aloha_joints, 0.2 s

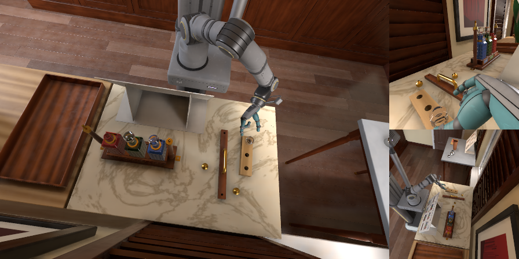R joints -28 54 44 114 80 -89 36, 369 300 89, 70 32 -64, 41 -91 0, 44, tips 13 1 104, 13 78 105, 5 36 62. Torso joints 574. Base. Camera 705 44 802, -39 2 -92, -13 99 8
[-0.497, 0.940, 0.776, 1.997, 1.396, -1.558, 0.631, 0.54, 0.013, 0.001, 0.104, 0.013, 0.078, 0.105, 0.005, 0.036, 0.062, 0.574, 0.000, 0.000, 0.000]

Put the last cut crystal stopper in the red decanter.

[-0.500, 0.951, 0.768, 1.985, 1.388, -1.555, 0.630, 0.53, 0.013, 0.003, 0.104, 0.013, 0.077, 0.105, 0.005, 0.036, 0.062, 0.574, 0.000, 0.000, 0.000]
